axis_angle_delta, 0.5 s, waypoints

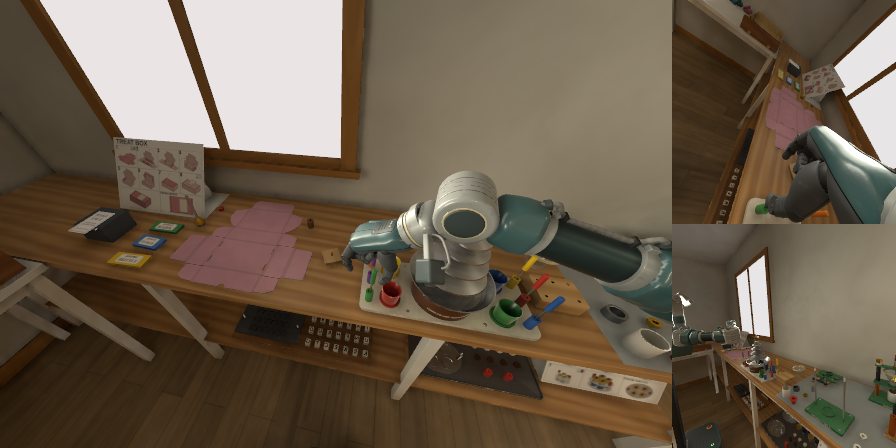R 409 24 246, 3 4 -100, 22 97 4, 34, tips 15 13 124, 15 80 126, 6 43 74, -10 40 66, -21 39 60. Base. Camera 135 16 607, 73 18 -66, 23 -97 0

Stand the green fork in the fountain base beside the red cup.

done
